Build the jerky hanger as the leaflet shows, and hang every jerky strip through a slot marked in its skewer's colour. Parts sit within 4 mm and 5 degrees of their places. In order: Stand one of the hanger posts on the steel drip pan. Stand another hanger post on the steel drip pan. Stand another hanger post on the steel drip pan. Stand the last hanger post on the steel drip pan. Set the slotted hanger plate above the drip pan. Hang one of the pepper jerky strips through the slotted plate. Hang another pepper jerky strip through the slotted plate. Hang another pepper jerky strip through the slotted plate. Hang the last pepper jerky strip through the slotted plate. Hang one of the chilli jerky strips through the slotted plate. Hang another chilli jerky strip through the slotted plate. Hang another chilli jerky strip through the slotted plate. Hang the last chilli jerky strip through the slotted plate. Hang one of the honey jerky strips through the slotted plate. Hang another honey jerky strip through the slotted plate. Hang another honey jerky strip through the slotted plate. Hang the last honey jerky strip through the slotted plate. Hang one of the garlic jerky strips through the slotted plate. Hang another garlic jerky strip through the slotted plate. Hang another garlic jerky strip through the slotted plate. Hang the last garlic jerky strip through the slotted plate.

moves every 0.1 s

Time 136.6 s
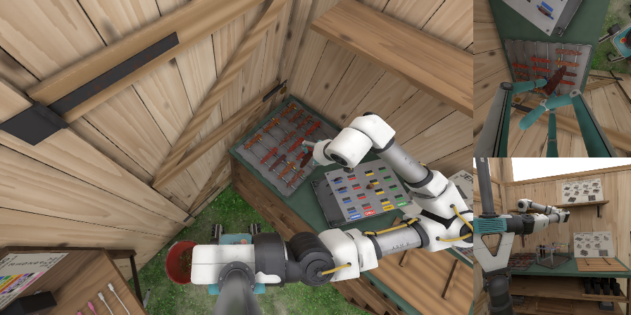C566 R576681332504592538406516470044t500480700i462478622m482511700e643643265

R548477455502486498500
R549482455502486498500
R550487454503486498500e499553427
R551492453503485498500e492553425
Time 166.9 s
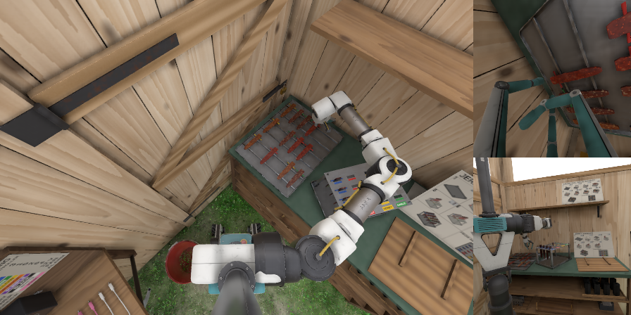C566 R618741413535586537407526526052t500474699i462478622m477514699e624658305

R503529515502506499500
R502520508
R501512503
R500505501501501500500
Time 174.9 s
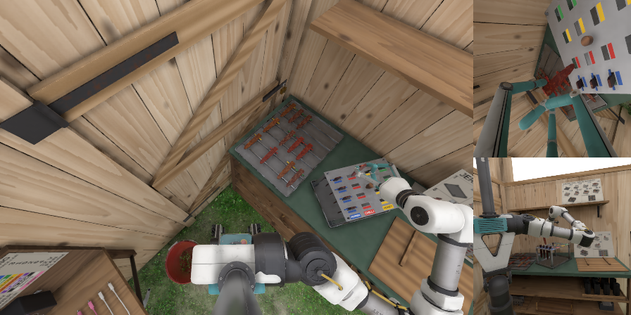C566 R623684320498570571433552447045t500480700i462478622m481511700e628682195

hold
hold
hold
R499500500500499500500
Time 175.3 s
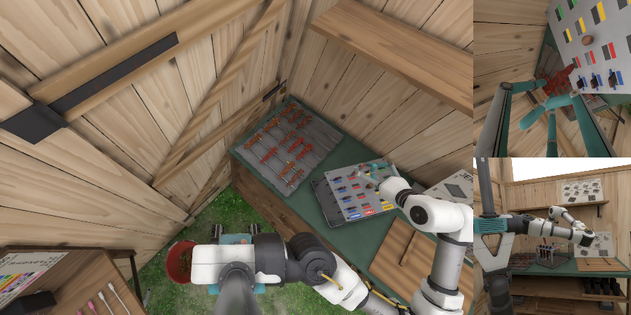C566 R623684321498570571433552447045t500480700i462478622m481511700e628682196

R499501501
R500502501499498500500
R500503501499498500500
R500503502499498500500
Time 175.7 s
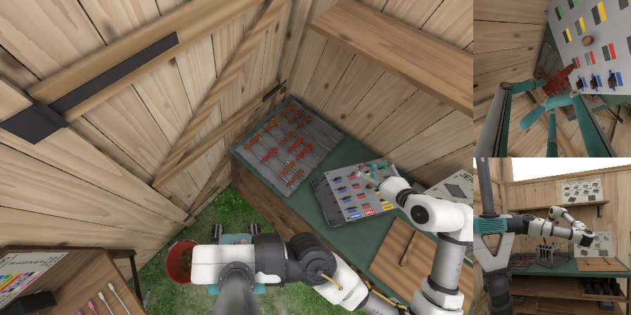C566 R623685321497571570434551445045t500480700i462478622m481511700e628682196

R500504502500498500500
R499505503
R498507504
R498508503
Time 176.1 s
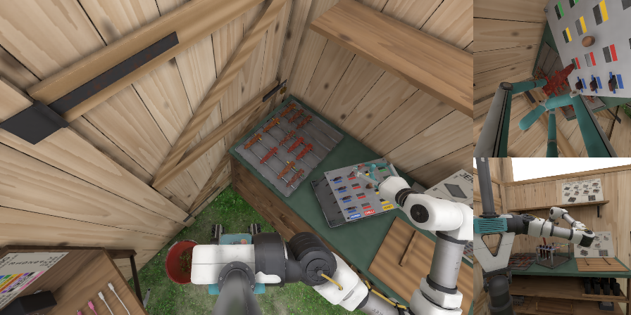C566 R623687322495571570435551444045t500480700i462478622m481511700e628682195

R498508502
R499505500
hold
hold
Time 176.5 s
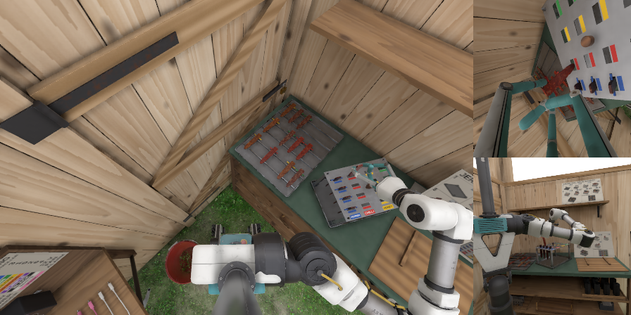C566 R623689322495571570435551444045t500480700i462478622m481511700e627683195

hold
R501507502497500500500e502501504
R504514503495501501500
R506518504491501502500
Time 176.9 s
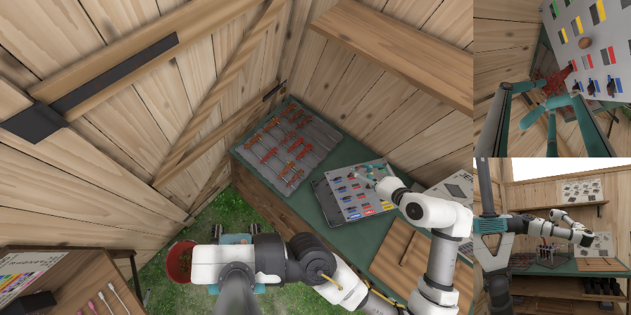C566 R624693322495573568434549443045t500480700i462478622m481511700e628683195

R508518504487501502500
R508517504483501503500
R508518505480502504500
R507519505480503504500e522473533
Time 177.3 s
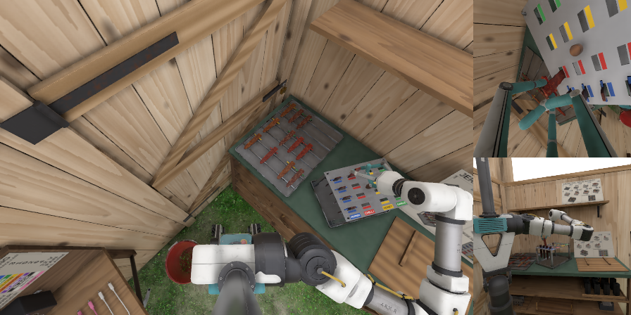C566 R627699323493583555432537436045t500480700i462478622m481511700e634675202

R505520505481502504500e519479532
R503523503484502503500
R502524502488501502500
R501523500
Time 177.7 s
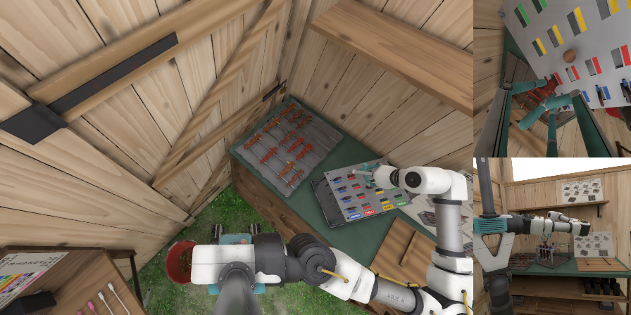C566 R629708323490592537430520432045t500480700i462478622m481511700e639669210

R501520499
R500513498
hold
hold
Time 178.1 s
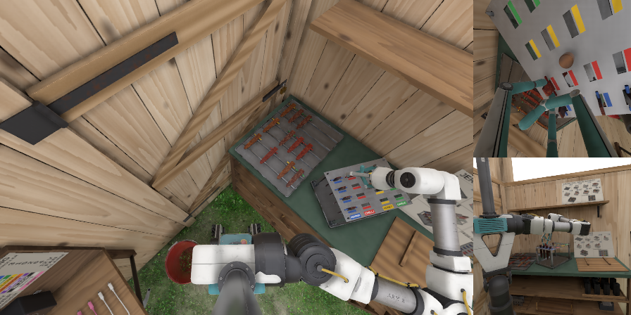C566 R629713322491593536430519432045t500480700i462478622m481511700e639668210

hold
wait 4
R499498499
hold
hold
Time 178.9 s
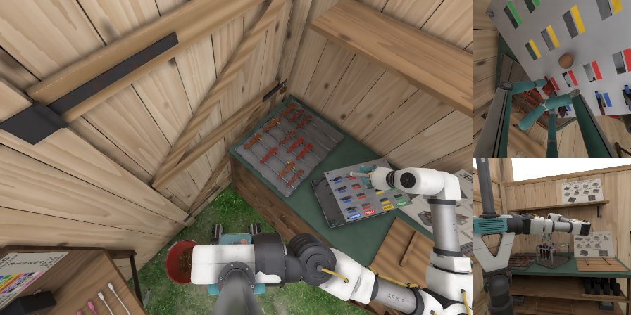C566 R629713322491593536430519432045t500480700i462478622m481511700e638668210

hold
Rt500498499m498501500
Rt500499499
Rt500498500m498501500
